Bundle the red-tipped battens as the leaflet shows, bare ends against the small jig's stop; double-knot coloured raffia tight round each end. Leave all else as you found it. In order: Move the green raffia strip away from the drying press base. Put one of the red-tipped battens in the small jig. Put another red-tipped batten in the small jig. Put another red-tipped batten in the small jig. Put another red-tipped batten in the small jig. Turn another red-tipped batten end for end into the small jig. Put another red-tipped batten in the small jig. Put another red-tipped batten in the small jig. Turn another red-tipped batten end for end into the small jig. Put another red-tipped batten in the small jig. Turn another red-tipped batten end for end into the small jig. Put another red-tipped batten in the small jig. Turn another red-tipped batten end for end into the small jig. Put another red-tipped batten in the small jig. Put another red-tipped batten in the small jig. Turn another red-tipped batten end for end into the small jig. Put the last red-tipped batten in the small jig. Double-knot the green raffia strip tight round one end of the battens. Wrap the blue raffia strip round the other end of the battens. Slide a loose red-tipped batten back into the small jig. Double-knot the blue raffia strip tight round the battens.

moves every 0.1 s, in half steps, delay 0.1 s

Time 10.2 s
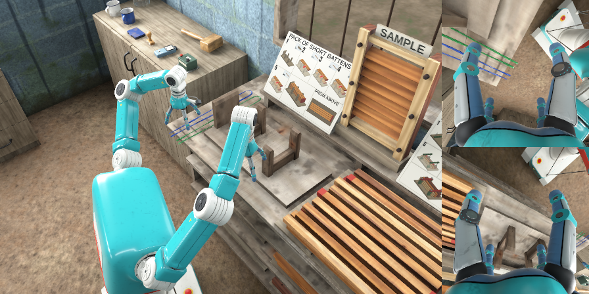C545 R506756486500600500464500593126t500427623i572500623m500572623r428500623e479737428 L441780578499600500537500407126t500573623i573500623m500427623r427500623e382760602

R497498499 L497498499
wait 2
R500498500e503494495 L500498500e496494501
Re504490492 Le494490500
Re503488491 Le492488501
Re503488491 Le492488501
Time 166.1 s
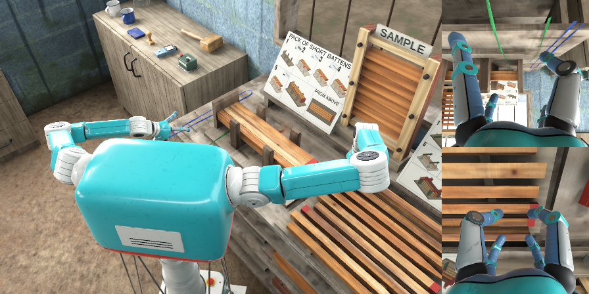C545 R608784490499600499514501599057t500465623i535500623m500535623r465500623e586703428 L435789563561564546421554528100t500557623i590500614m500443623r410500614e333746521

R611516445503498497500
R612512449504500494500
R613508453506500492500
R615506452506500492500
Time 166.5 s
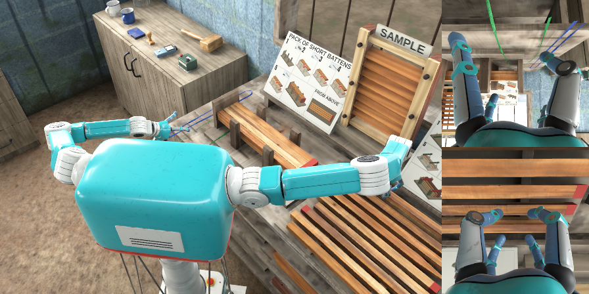C545 R629788479501600501514499599057t500465623i535500623m500535623r465500623e587706427 L435789563561564546421554528100t500557623i590500614m500443623r410500614e333746521

R607504455506500492500
R566502470
hold
R502496499
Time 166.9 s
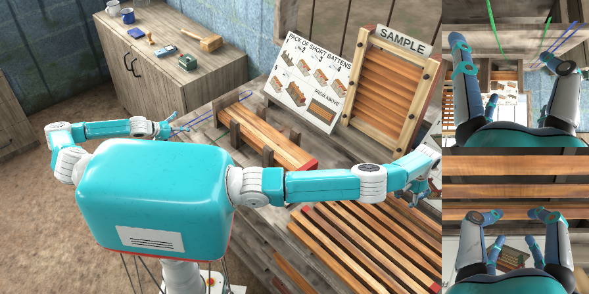C545 R650789470506600504513495599057t500465623i535500623m500535623r465500623e588717429 L436789563561564546421554528100t500557623i590500614m500443623r410500614e333746521

hold
hold
hold
hold
R522530483501500497500
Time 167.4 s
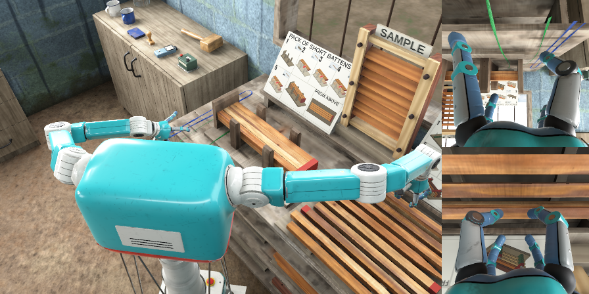C545 R650789470506600504514495599057t500465623i535500623m500535623r465500623e588717430 L435789563561564546421554528100t500557623i590500614m500443623r410500614e333746521

R543562469503498497500
R531564478
R510544493
R499524498
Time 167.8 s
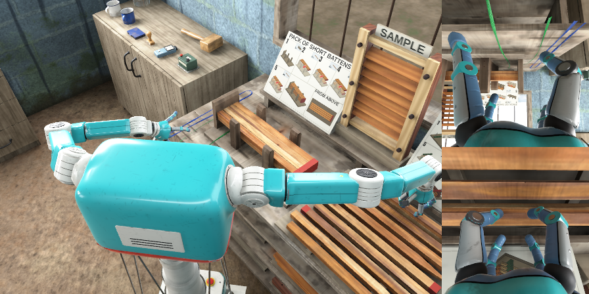C545 R656799466507600506513494599057t500465623i535500623m500535623r465500623e588727434 L436789563561564546421554528100t500557623i590500614m500443623r410500614e333746521

R499514498
R501510497
R500510500
hold
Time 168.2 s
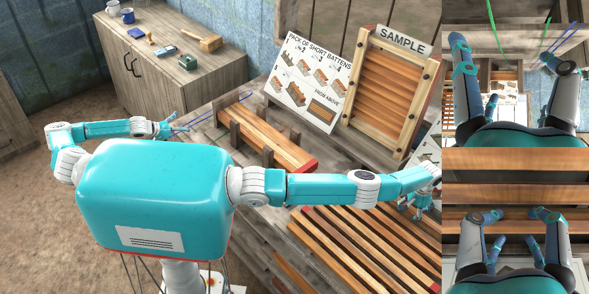C545 R656804466508600505513494599057t500465623i535500623m500535623r465500623e588731435 L435789563561564546421554528100t500557623i590500614m500443623r410500614e333746521

hold
hold
Rt500509500i491500500m500492500r507500501
Rt500512500i488500500m500488500r511500501
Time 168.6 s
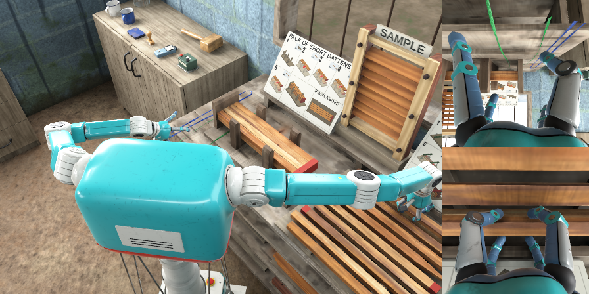C545 R656805466508600505513494599056t500465623i535500623m500535623r465500623e588732436 L435789563561564546421554528100t500557623i590500614m500443623r410500614e333746521

Rt500512500i488500500m500488500r511500500
Rt500501499i497500499m500498499r503500499
Rt500506496i490500495m500490495r509500495
Rt500511494i483500492m500483492r516500493
Rt500513495i482500492m500481492r517500493
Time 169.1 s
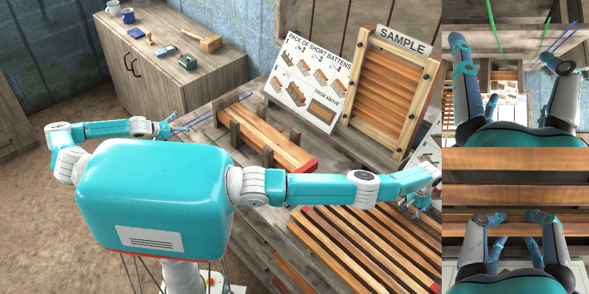C545 R656805466508600505513494599044t500472624i528500624m500529624r471500624e588732436 L435789563561564546421554528100t500557623i590500614m500443623r410500614e333746521

hold
Rt500511496m500483494
hold
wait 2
Re502490506
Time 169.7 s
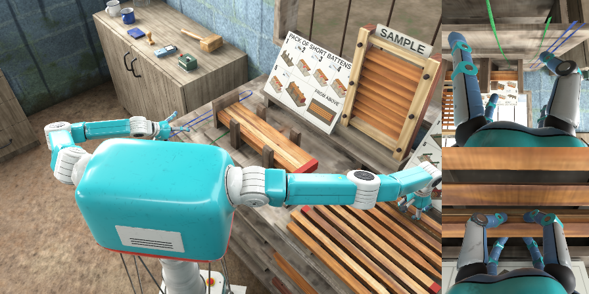C545 R656805466508600505513494599041t500473622i527500623m500527622r473500622e588732436 L435789563561564546421554528100t500557623i590500614m500443623r410500614e333746521

hold
Re502486508
hold
R499496498e501484508
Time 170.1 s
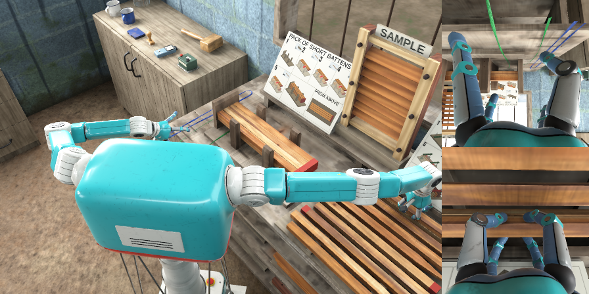C545 R656805466508600505513494599041t500473622i527500623m500527622r473500622e588730437 L435789563561564546421554528100t500557623i590500614m500443623r410500614e333746521

Re501486510
hold
Re502490512
hold
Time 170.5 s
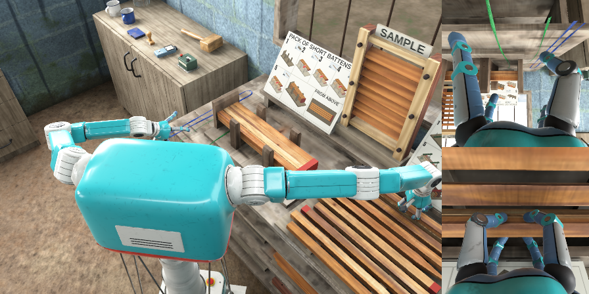C545 R656805466508600505513494599041t500473622i527500623m500527622r473500622e588727438 L435789563561564546421554528100t500557623i590500614m500443623r410500614e333746521

R499490498
R497480499
R495466497
R488454495
